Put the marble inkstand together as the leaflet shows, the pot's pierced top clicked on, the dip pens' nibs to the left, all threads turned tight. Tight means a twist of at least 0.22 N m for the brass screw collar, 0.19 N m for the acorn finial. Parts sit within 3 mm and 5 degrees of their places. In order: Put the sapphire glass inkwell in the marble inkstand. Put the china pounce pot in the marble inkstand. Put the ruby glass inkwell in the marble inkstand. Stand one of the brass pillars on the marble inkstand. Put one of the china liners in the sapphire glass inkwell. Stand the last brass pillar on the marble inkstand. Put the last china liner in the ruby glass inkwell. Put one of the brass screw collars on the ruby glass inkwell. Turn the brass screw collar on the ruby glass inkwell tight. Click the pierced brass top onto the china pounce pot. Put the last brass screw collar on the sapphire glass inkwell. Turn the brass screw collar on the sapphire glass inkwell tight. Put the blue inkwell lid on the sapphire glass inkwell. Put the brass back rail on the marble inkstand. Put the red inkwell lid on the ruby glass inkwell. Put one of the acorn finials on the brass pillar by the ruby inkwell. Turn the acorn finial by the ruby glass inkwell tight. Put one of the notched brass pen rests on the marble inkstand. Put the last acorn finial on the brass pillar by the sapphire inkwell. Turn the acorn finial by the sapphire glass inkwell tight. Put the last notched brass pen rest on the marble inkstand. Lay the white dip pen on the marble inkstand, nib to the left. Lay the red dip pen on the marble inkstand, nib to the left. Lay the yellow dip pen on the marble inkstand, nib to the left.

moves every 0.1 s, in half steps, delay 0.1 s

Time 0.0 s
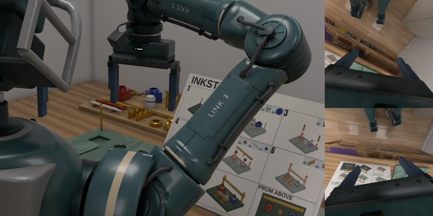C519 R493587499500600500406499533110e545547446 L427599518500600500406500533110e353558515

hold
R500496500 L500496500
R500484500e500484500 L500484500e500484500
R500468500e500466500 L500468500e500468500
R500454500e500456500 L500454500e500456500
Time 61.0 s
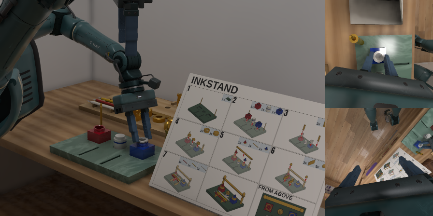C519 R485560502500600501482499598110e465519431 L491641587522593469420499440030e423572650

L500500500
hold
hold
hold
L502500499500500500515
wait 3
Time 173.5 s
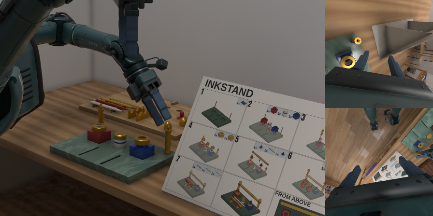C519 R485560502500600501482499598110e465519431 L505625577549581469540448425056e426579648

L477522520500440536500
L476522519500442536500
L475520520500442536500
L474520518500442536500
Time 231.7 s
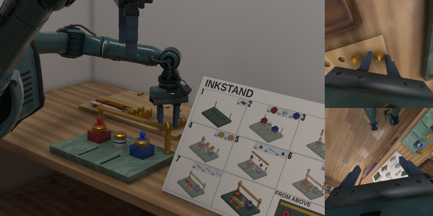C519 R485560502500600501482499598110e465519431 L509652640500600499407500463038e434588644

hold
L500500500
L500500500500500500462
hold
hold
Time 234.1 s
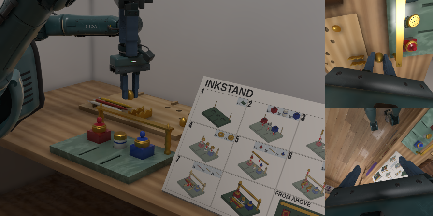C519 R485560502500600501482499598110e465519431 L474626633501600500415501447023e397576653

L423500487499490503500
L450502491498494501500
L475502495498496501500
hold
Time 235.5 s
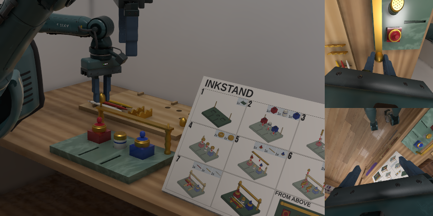C519 R485560502500600501482499598110e465519431 L459629631500600499419500441023e386574652

L500508500
L500510500
L500512500
L500506500
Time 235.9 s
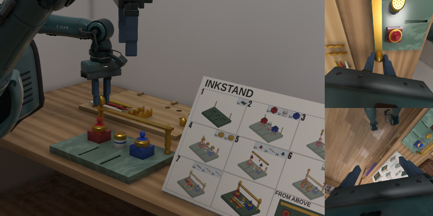C519 R485560502500600501482499598110e465519431 L459631631500600499419500441024e386574652

hold
hold
L500504500500506500500
L500502500500538500500
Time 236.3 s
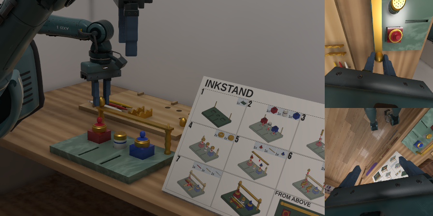C519 R485560502500600501482499598110e465519431 L459631631500600499419500442023e386574652

L500502500500574500500
L500502500500596500500
L500500500500600500500
L500500500500600500500
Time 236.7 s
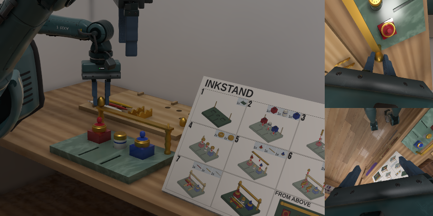C519 R485560502500600501482499598110e465519431 L459631631500600499400500498023e386573652

L502502499500598500500
L502502499500598500500
L503502501500600500500
L501500502500600500500
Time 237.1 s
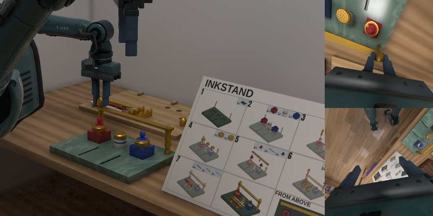C519 R485560502500600501482499598110e465519431 L459631631500600500423500564023e387573652

L500502500500598500500
L502502499500598500500
L502502499500596500500
L503502501500596500510
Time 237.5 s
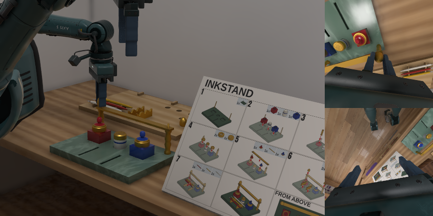C519 R485560502500600501482499598110e465519431 L459631631500600500481500598023e387573652

L503500501500568500500
L500500500500530500500
hold
hold
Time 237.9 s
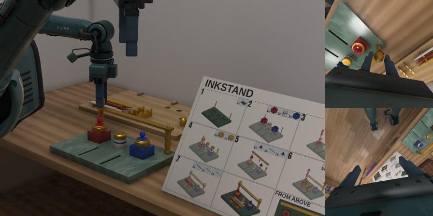C519 R485560502500600501482499598110e465519431 L459631631500600500512500599033e387573652

L500502500
hold
hold
hold
L500500500500456500500
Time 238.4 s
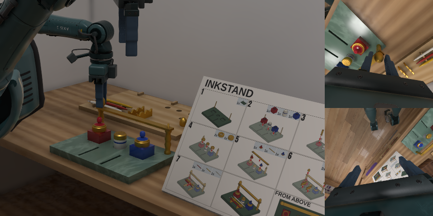C519 R485560502500600501482499598110e465519431 L459631631500600500512500599033e387573652

L500500500500412500500
L500500500500390500500
L500500500500390500500
L500498500500390500500
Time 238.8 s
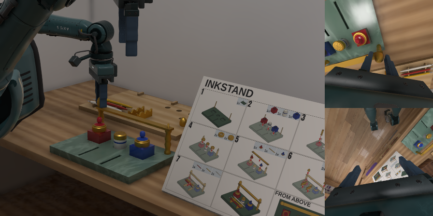C519 R485560502500600501482499598110e465519431 L459631631500600500445500584033e387573652

L500498500500392500500
L500500500500390500500
L500500500500390500500
L500500500500388500500
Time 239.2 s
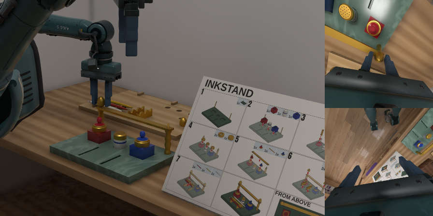C519 R485560502500600501482499598110e465519431 L459631631500600500402500520033e387573652

L500500500500390500500
L500500500502390499500
L500500500502388499500
L500500500500390500500
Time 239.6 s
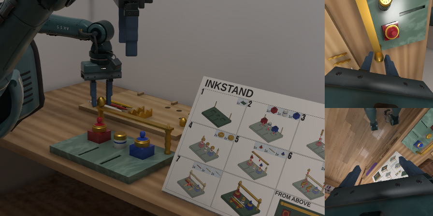C519 R485560502500600501482499598110e465519431 L459631631500600500417500445033e387573652

L500500500500390500500
L500500500500390500500
L500500500500388500500
L500500500500390500500
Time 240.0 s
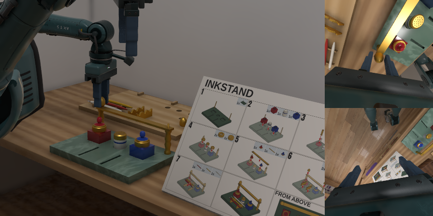C519 R485560502500600501482499598110e465519431 L459631631500600499481499402033e387572652

L500500500500390500500
L500500500500390500500
L500500500500390500500
L500500500500390500500e501506502
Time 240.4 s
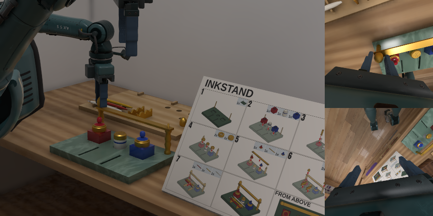C519 R485560502500600501482499598110e465519431 L459631630500600499556499417033e387572652

L500498500500390500500
L500498500500390500500
L500500500500390500500
L500500500500390500500
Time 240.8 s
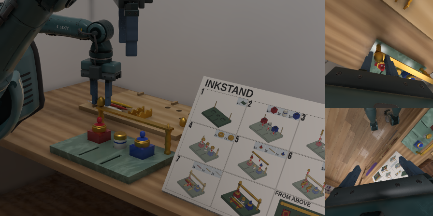C519 R485560502500600501482499598110e465520431 L459631630500600499598499481033e386573651

L500500500501396502488
L500500500500434500500
hold
L500500500500496500500
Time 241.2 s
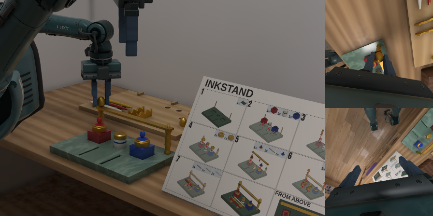C519 R485560502500600501482499598110e465520431 L459631630500600499595500530025e386572651

hold
L500500500500500500496
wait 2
L500500500500544500500
L500500500500588500500
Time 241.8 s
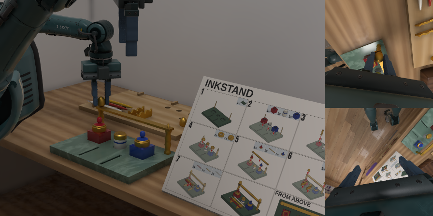C519 R485560502500600501482499598110e465520431 L459631630500600499596500528024e386572651

L501500502500608500500
L501500502500612500500
L501500502500610500500
L501500502500610500500
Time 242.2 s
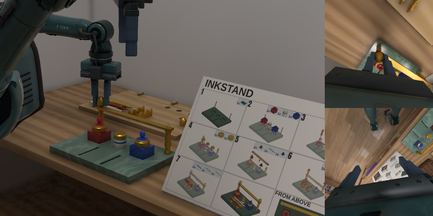C519 R485560502500600501482499598110e465520431 L459631630500600499588500453024e386572651

L503500501500610500500
L503500501500610500500
L503500501499610498500
L503500501499612498500
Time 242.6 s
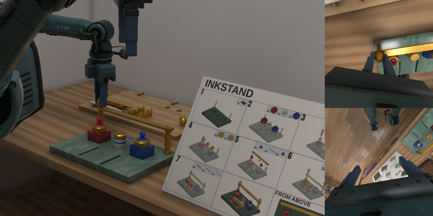C519 R485560502500600501482499598110e465520431 L459631631499600499529500404024e387572652

L503500501499610498500
L503500501502610499500
L502500499501610497500
L502500499499610498500
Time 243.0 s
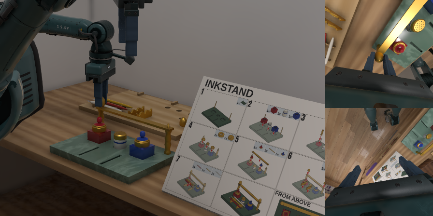C519 R485560502500600501482499598110e465520431 L459631631500600500453500412024e386572651

L502500499500610500500
L502502499500610500500
L502502499500612500500
L502502499500612500500
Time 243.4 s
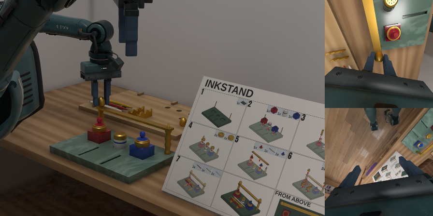C519 R485560502500600501482499598110e465520431 L459631631500600500404500471024e386572651

L502502499500612500500
L502502499500612500500e501504502
L502502499500610500500
L502502499500610500500
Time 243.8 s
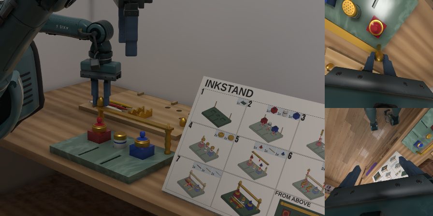C519 R485560502500600501482499598110e465520431 L459631631500600500412500548024e386572651

L502502499500610500500
L502502499500612500500
L502502499500610500500
L502502499500602500510
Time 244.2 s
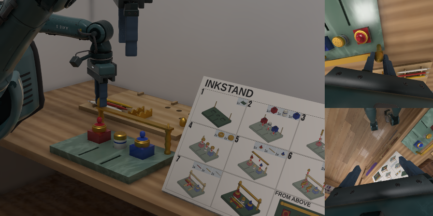C519 R485560502500600501482499598110e465520431 L459631631501600500473501596024e386572651

L502502499500566500509
L502502499500526500500
L500500500
L498500501500500500500
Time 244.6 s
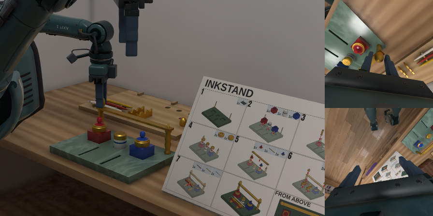C519 R485560502500600501482499598110e465520431 L459631630501600499512501599033e386572651

hold
L500500500
hold
hold
L500500500500456500500
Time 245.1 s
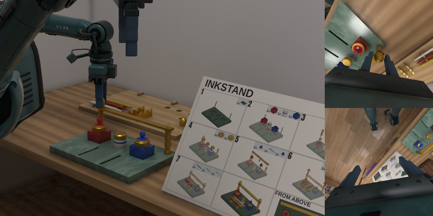C519 R485560502500600501482499598110e465520431 L459631631501600499512501599033e386572651

L500500500500412500500
L500500500500392500500
L500500500498390501500
L500500500498390501500
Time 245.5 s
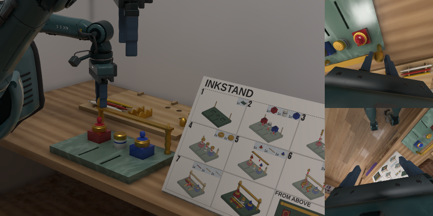C519 R485560502500600501482499598110e465520431 L459631630500600499446501584033e386572651

L500500500500390500500e502506503
L500500500500390500500
L500498500500390500500
L498500501501390502500
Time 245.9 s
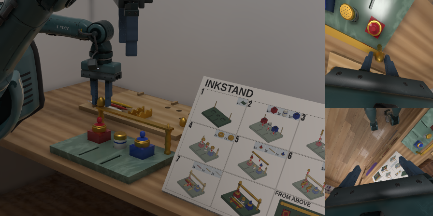C519 R485560502500600501482499598110e465520431 L459631630500600499402501520033e386572651

L500500500500390500500
L500500500500390500500
L500500500500390500500
L500500500500390500500
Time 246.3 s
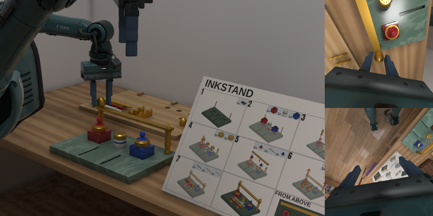C519 R485560502500600501482499598110e465520431 L459631631500600499416500445033e387572651

L500500500500390500500
L500498500500390500500
L500500500500388500500
L500500500500388500500
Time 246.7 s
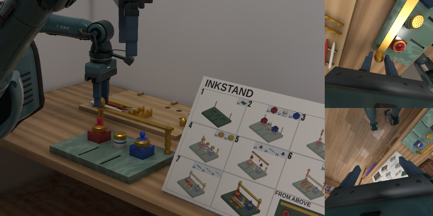C519 R485560502500600501482499598110e465520431 L459631630500600499481499402033e387572651

L500500500500390500500
L500500500500390500500
L500500500500390500500
L500500500500390500500
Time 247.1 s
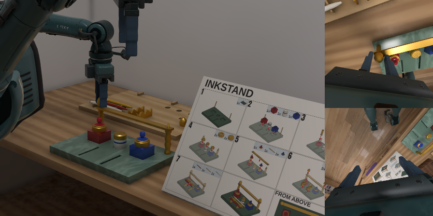C519 R485560502500600501482499598110e465520431 L459631631500600499556499417033e386572651

L500500500500388500500e501508504
L500500500501388502500
L500498500500392500500
L500500500500390500500
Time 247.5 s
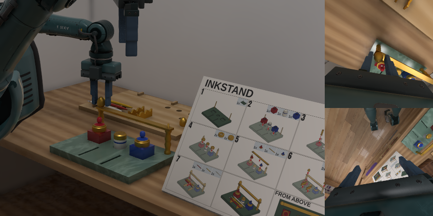C519 R485560502500600501482499598110e465520431 L459631631500600499598500482033e386573651

L500500500500396500488
L500500500500434500500
L500500500500474500500
L500500500500496500500
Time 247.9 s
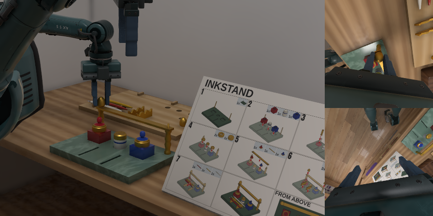C519 R485560502500600501482499598110e465520431 L459631631500600499595500530025e386572651

hold
L500500500500500500496
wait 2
L502500499500544500500
L502500499500588500500
L502500499500610500500
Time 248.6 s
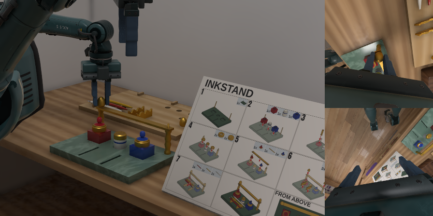C519 R485560502500600501482499598110e465520431 L459631631500600499599500511025e386572651

L500500500500610500500
L500500500500612500500
L500500500500610500500
L502500499500610500500
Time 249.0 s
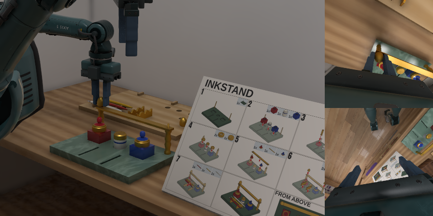C519 R485560502500600501482499598110e465520431 L459631631500600500578500437025e386572651

L502500499500610500500
L502500499500612500500
L502500499500610500500
L500500500500610500500
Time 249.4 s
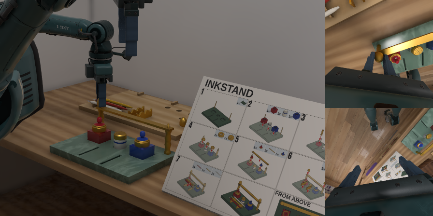C519 R485560502500600501482499598110e465520431 L459631631500600500510500400025e387572652

L502500499499610498500
L502500499500610500500
L502500499500612500500
L502500499500610500500
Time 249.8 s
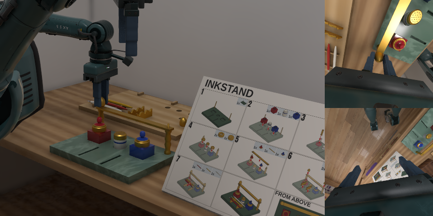C519 R485560502500600501482499598110e465520431 L459631631500600500436500423025e387572651

L502500499499610498500
L502500499499610498500e498504501
L502500499500610500500
L502500499500612500500
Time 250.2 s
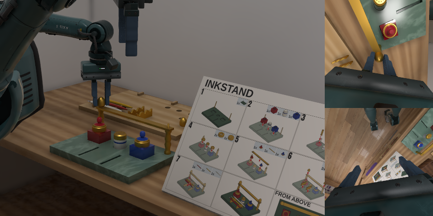C519 R485560502500600501482499598110e465520431 L459631631500600500400500491025e386572651

L502500499500610500500
L502500499500610500500
L502500499500610500500
L502500499500610500500
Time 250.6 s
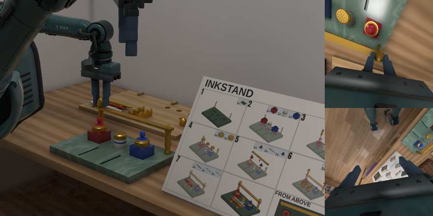C519 R485560502500600501482499598110e465520432 L459631631500600500424501564025e386572651

L502500499500610500500
L502500499500610500500
L502500499500602500510
L502500499500566500509
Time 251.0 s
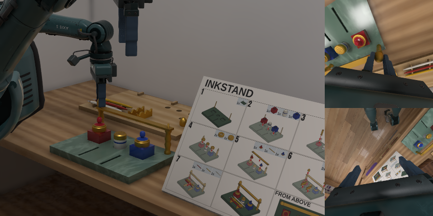C519 R485560502500600501482499598110e465520432 L459631631500600499491501600025e386572651

L500500500500528500500
hold
hold
hold
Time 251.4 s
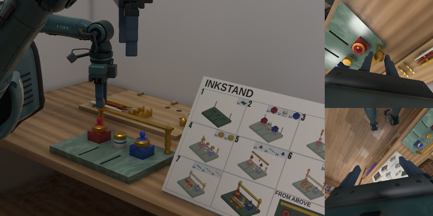C519 R485560502500600501482499598110e465520432 L459631630500600499512501599034e386572651

L500502500500456500500
L500502500499412503500
L500500500499390503500
L501500502500388500500
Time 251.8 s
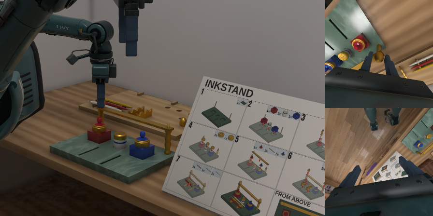C519 R485560502500600501482499598110e465520432 L459631630500600499473501596034e387572652

L499500503500388500500
L500500500500390500500
L500500500500392500500
L500500500500390500500e498506501
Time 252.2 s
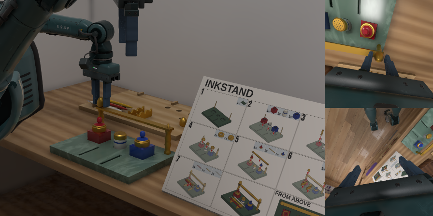C519 R485560502500600501482499598110e465520432 L459631631500600499412500548034e387572651

L500500500500390500500
L502500499500390500500
L500500500500390500500
L500500500500388500500
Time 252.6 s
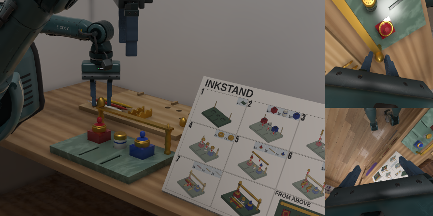C519 R485560502500600501482499598110e465520432 L459631631500600499404500471034e386572651

L500500500500390500500
L500500500500390500500
L500500500500390500500
L500500500500390500500
